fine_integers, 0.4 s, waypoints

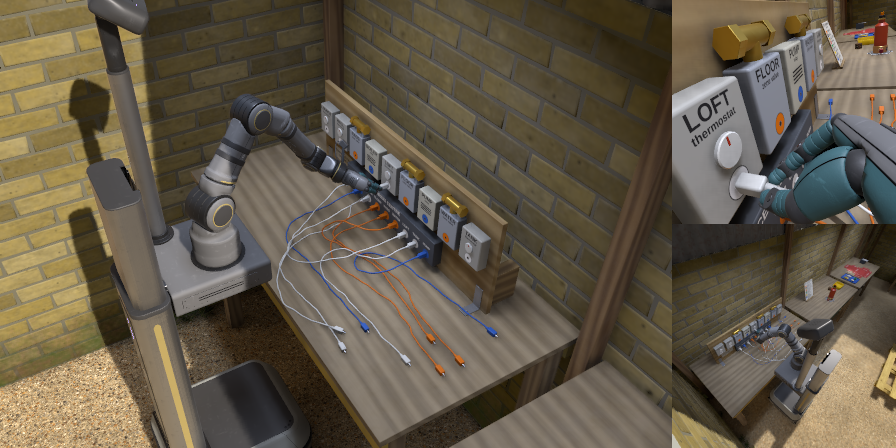R 581 1 179, 82 0 -58, 0 -100 0, 0, tips 12 29 104, 14 47 105, 5 36 56. Base. Camera -299 -1315 1318, 38 68 -63, 87 -49 -1
58082,64,17938,27851,7,14464,15,1183,2918,10426,1366,4742,10524,520,3644,5643,0,0,0

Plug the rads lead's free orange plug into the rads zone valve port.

53176,27,21964,27835,22,14501,3404,1238,787,10436,1257,7148,10490,520,3643,6278,-9,-3,-2
